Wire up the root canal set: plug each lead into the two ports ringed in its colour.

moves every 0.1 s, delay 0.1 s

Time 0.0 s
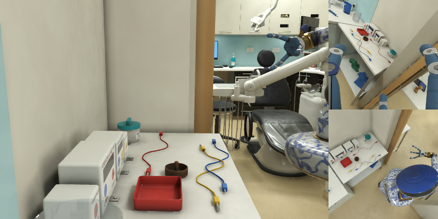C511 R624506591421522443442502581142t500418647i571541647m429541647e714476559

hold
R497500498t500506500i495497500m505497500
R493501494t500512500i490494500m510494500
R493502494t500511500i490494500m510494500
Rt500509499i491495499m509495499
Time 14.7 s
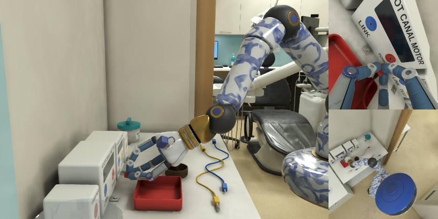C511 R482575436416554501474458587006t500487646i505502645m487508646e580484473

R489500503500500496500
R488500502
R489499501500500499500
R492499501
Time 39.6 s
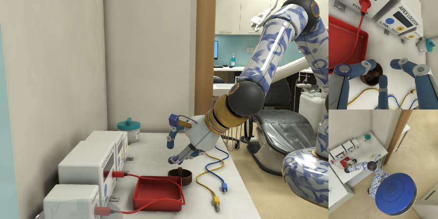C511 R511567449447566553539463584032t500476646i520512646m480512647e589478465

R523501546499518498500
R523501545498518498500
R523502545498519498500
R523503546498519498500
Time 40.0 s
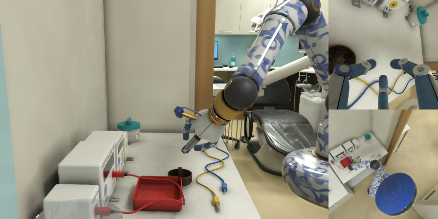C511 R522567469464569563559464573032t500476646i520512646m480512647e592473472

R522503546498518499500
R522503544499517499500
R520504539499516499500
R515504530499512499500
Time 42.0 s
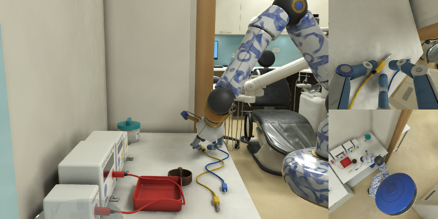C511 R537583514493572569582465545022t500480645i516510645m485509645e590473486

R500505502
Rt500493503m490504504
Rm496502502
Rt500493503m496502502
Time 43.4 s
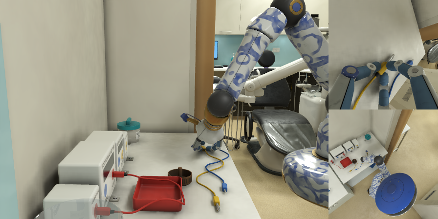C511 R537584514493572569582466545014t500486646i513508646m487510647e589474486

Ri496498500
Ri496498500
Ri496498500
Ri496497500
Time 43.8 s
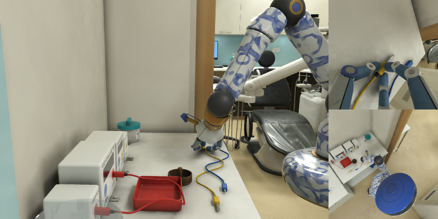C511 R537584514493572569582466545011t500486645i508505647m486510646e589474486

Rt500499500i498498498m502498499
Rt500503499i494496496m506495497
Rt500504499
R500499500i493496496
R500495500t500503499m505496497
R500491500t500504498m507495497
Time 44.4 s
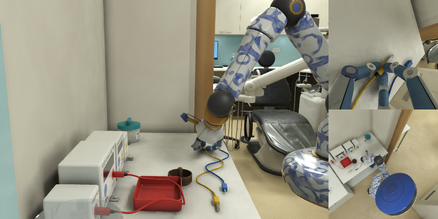C511 R537584514493572569582465545008t500486646i506503645m487508646e589474486

R500487499t500505498i497499499
R500487499i499499500
R500489500
R500493501m506494496
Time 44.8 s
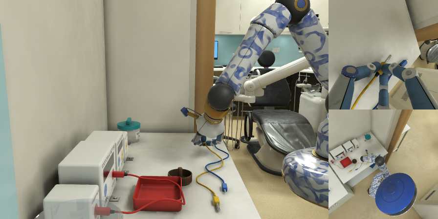C511 R537579514493572569582465545006t500486646i504502645m488508646e592472486

R500497500
hold
hold
hold
R498496499501497500500
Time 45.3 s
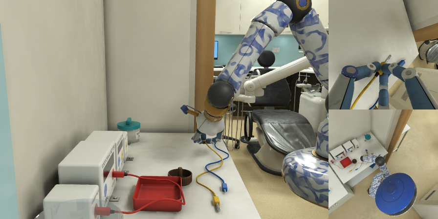C511 R537577514493572569582465545006t500486646i504502645m488508646e593471487

R495492497501495500500t500506497i499500500m505493496
R492487495501491500500
R488483494502487500500
R486482492502485501500
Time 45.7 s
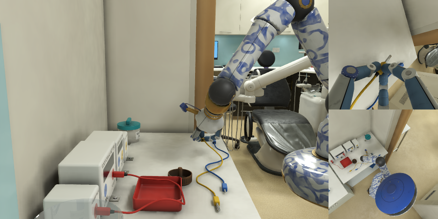C511 R535574513487571569578465551006t500486646i504502645m488508646e596469486

R484482491502483501500
R483484491502482501500i501500500m506492496
R482487491502482501500
R482490491502482502500
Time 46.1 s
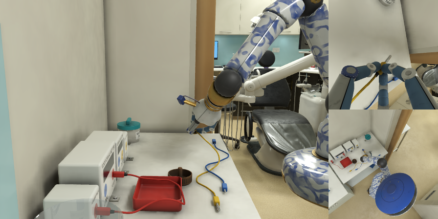C511 R527567509470569566564464568006t500486646i504502645m487507646e602466486

R483492492502482502500
R483493492502482502500t499507497i499500500m507492495
R483495491502482502500
R483497491502482502500
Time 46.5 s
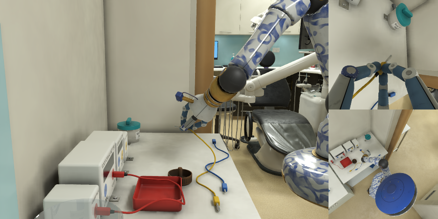C511 R519563505451566557545463581007t500486646i505502645m487507646e605464486

R482499492501482502500t499507496m508491494
R482501493501482502500t499508495i498499499m509490493
R482503493501481502500t499509495
R483506491501481502500t499509496
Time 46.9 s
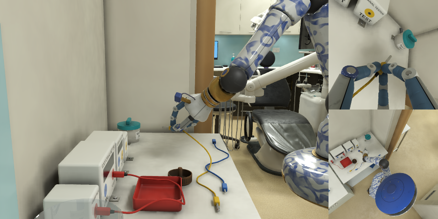C511 R510562501436563543522461589006t500486645i504502645m488507646e606464488

R483508492501482503500t499508496m508491494
R482511492500482503500t499508496
R482513492500482502500
R482515493500483502500t499509496m509490494
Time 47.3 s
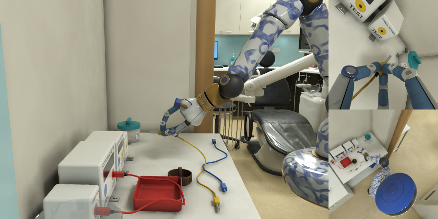C511 R502566497425561525498460592006t500487645i504502645m488507645e602466491

R482516493500484502500
R483515495500488502500
R485511497500492502500
R489506499t499506497i500499500m507491495
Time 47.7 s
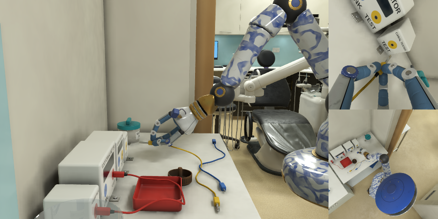C511 R495573494420559508479459589006t500487646i504502645m488507646e594471499

R492503500499498501500t499505497m506492496
Ri501500500
Rt499506497
hold
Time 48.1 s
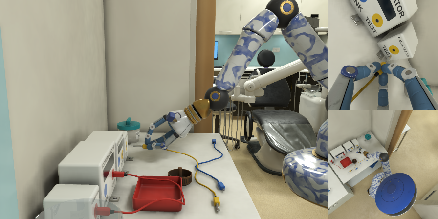C511 R491575493419558504476459588006t500486646i504502645m487507646e591474502

hold
R496500500500500499500
R492499500500499498500
R489499500500498497500
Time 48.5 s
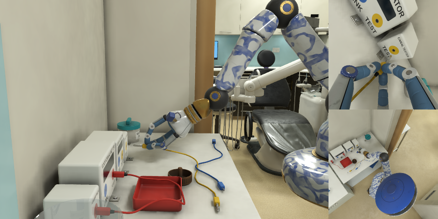C511 R491575493419558504476460588007t500486645i505502645m487507646e591474502

R488499500
R488500500500499499500
R488500501500500499500
R490500501
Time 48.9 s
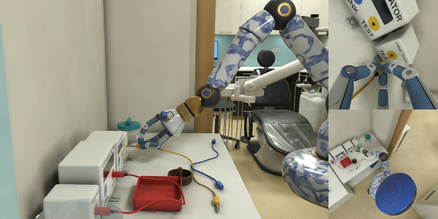C511 R486575493421561503473460588007t500486645i505502645m487507646e589475502

R493500499
hold
R498499501
Rt499508497i499499500m509493495
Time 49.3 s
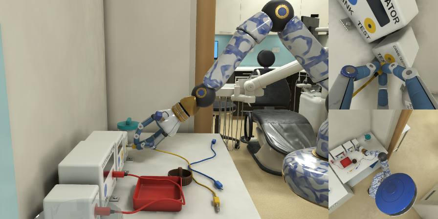C511 R483575493421561503472461588007t500486645i505502645m487506646e587476501

Rt499509496i498499499m510492494
R498500500500500501500t499511494i495497497m512490492
R497501500500500503500t499516491i488493492m518486487
R497501501500500505500t499516491i487493492m519486487
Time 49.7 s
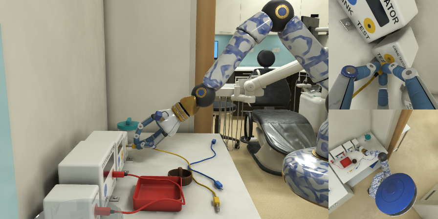C511 R483575493421561503472461588006t500486645i505502645m487507645e587477501

R495501501500500506500t499516491m519486486
R494502501500500506500t499516491
R494502500
R494501500
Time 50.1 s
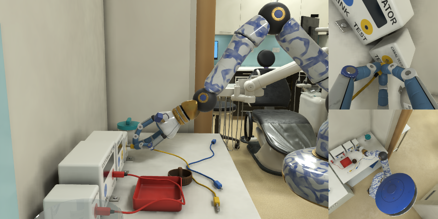C511 R481575494416555503476458588005t500487645i503501644m488507645e585479504

R492502500t499516491i490494493m519485486
R491503501t499517491
R489503501t499517491m519486487
R488503500t500515492i485492488m520490488
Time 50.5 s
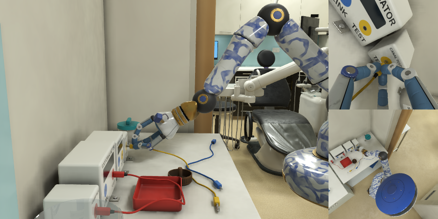C511 R480575494416554503476458588004t500487645i503501644m487506645e585479505

R487503500
R489503500
hold
Rt500511495i489494493m515491492
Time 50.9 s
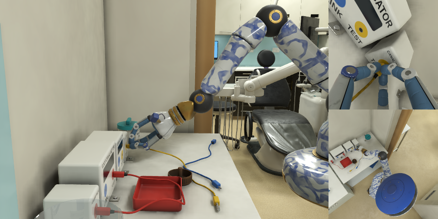C511 R478574494416554503476458588004t500487645i502501643m488507645e583480504

R497502500t500504499i496498498m505497498
R500501500t500499500i501500500m499500500
R501500500t500499500i501501500m499500500
R502499500t500498500i502501500m498500500
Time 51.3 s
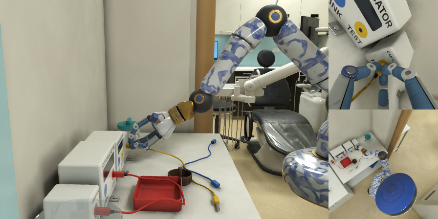C511 R478575494416554503476458588005t500486646i503501643m487508646e584480504

R505499500t500498500i503501500m498500500
R507500500t500496499i504502500m497501499
R509501501
R510503501t500498500i505503501m498501500
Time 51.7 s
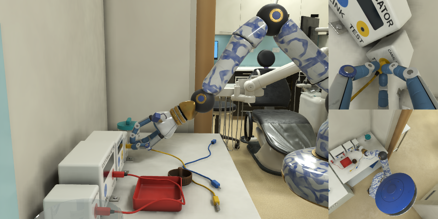C511 R479574494416554503476458588011t500483645i505502643m485509645e585479505

Rt500499501i509506502
R502501500i509506503m499501502
Rt500499501
Ri504502502
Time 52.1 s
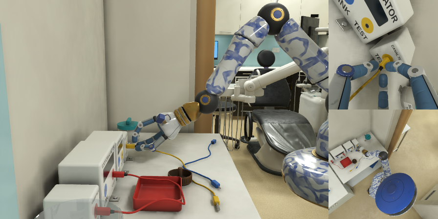C511 R482575494416554503476458588020t500481646i513508645m483510646e586479505

R501499500t500496501i505503501m497502500
R503496499
R507493498500498500500i504502500
R512490496501494499500t500498500i502501500
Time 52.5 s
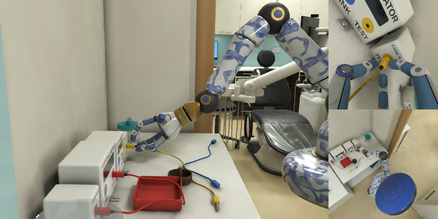C511 R483575494416554503476458588028t500478647i519511647m481511647e586478505

R516491494501490499500t500499500
R519493491500487499500
R521497489500484498500
R522499488500482499500
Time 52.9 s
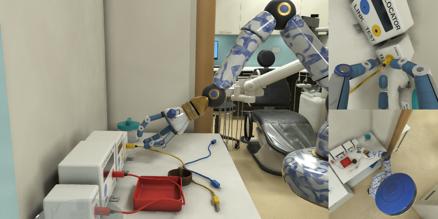C511 R489571491417555492464458583032t500476647i521512647m480512647e593474510

R522500488500481499500
R521500488500480499500
R521500488500480498500
R521500488500480498500
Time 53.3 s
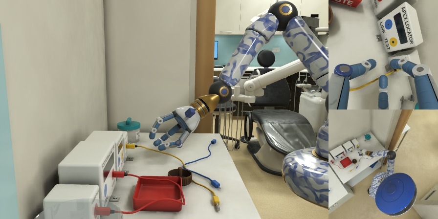C511 R499571485423557471442458570032t500476647i521512647m480512647e599476524

R521500488499481499500
R521499488499481499500
R521499488500481499500
R520499488500481500500
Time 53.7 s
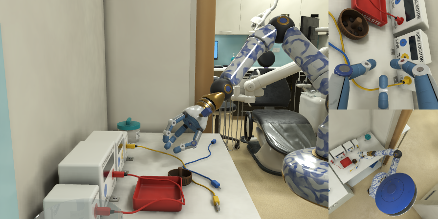C511 R509571478436558451424459551032t500476647i521512647m480512647e606487544

R520500487500480499500
R520499488500480499500
R520499487500481499500
R521500486500481499500
